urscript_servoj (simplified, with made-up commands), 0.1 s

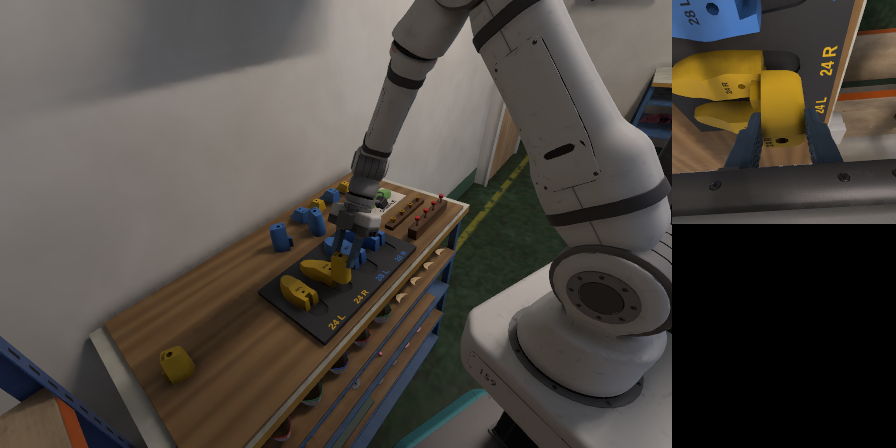R joints 81 33 122 46 43 -142, 234 -393 111, 47 19 -86, -36 93 1, 36. Torso joints 574. Base. Camera 462 78 589, -34 -74 -58, -88 47 -8
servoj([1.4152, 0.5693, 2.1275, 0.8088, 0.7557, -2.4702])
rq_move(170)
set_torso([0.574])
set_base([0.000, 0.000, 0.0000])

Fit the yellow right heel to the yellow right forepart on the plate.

servoj([1.4161, 0.5782, 2.1241, 0.8139, 0.7507, -2.4771])
rq_move(200)
set_base([0.000, 0.000, 0.0004])
